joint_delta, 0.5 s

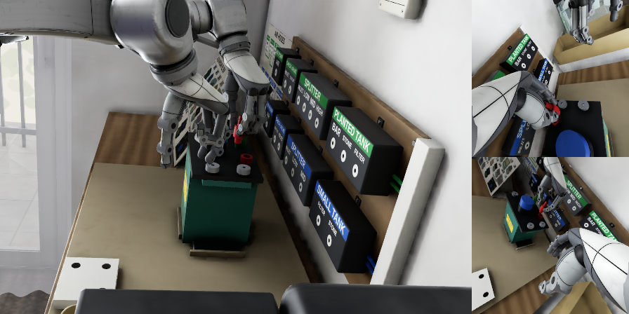R joints 118 87 -101 124 103 -53 24, 571 -267 316, -7 -6 -100, 82 57 -9, 66, tips 12 10 134, 26 91 135, 7 92 135, -11 43 71. L joints 102 41 -79 93 95 -53 22, 687 -57 294, -1 0 -100, -57 82 0, 14, tips 16 -35 134, 26 -64 135, 6 -67 135, -11 -46 60. Torso joints 656. Base. Camera 516 -941 623, 18 90 -40, 98 -13 14

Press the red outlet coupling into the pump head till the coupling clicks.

R500501500501500500500501t500500500i500500500m500500500r500500499 L468487495460488514459486t502473490i498513495m500513494r500500500 B500500500
